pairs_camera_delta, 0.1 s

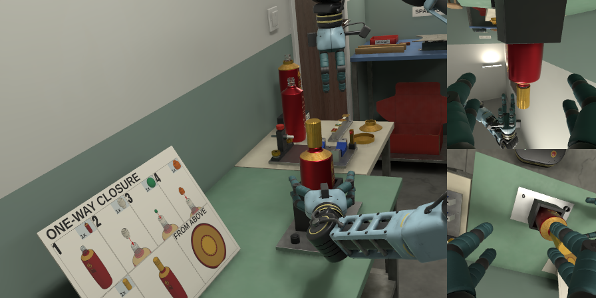R 267 -163 1258, 13 93 35, -15 37 -92, 67, tips 19 -42 131, 19 42 132, -19 42 131, -19 -42 131. L 217 80 1137, 11 -36 93, -98 9 15, 110, tips 19 63 131, 19 -63 131, -19 -63 131, -19 63 131. Base. Camera 673, -14 -93 -35

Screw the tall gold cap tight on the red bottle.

R: position x=+0 y=+0 z=+0 rotation rx=+0.2 ry=+0.1 rz=-0.2 grip=-1 thumb thumb_x=+0 thumb_y=+0 thumb_z=+0 index index_x=+0 index_y=+0 index_z=+0 middle middle_x=+0 middle_y=+0 middle_z=+0 ring ring_x=+0 ring_y=+0 ring_z=+0 | L: position x=-1 y=+1 z=-1 rotation rx=+0.1 ry=+0.1 rz=+0.0 grip=+1 thumb thumb_x=+0 thumb_y=+0 thumb_z=+0 index index_x=+0 index_y=+0 index_z=+0 middle middle_x=+0 middle_y=+0 middle_z=+0 ring ring_x=+0 ring_y=+0 ring_z=+0 | base forward=+0 left=+0 turn_left=+0.0
